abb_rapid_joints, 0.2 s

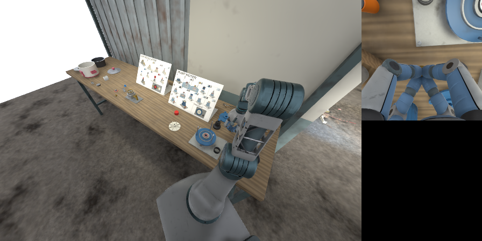R joints 71 -27 4 125 0 50 -26, 330 -366 116, 0 0 -100, 95 -31 0, 4, tips 0 -12 155, 12 0 154, 0 11 155, -11 0 155. Torso joints 582. Base. Camera 13 132 733, 62 -27 -74, -39 -92 0
MoveAbsJ [70.8,-26.7,4.2,125.3,0.1,50.2,-26.2], vmax, fine, tool0;
g_MoveTo 4.0;
Set_thumb [0.0,-11.8,154.9];
Set_index [12.2,0.0,154.4];
Set_middle [0.0,11.2,154.6];
Set_ring [-10.8,0.0,155.0];
Set_torso [582.0];
Set_base [0.0,0.0,0.0];

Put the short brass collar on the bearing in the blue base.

MoveAbsJ [66.1,-28.7,-4.1,126.3,0.5,58.0,-20.8], vmax, fine, tool0;
g_MoveTo 0.0;
Set_thumb [0.0,8.7,141.4];
Set_index [-17.8,0.0,131.9];
Set_middle [0.0,-19.8,131.1];
Set_ring [20.7,0.0,130.5];
